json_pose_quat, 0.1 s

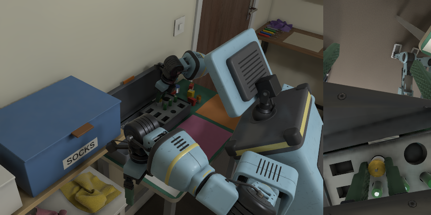R 640 -167 92, 29 -5 -95, -19 -98 0, 24. L 404 450 232, 0 0 -100, 0 -100 0, 110. Base. Camera 112 1002 966, 33 -74 -59, -90 -44 6
{"right": {"position": [0.640, -0.167, 0.092], "rotation": [0.013, 0.984, -0.093, 0.150], "gripper": 0.024}, "left": {"position": [0.404, 0.450, 0.232], "rotation": [0.000, 1.000, 0.000, 0.000], "gripper": 0.110}, "base": [0.000, 0.000, 0.000]}

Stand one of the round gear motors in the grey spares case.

{"right": {"position": [0.640, -0.167, 0.087], "gripper": 0.019}}
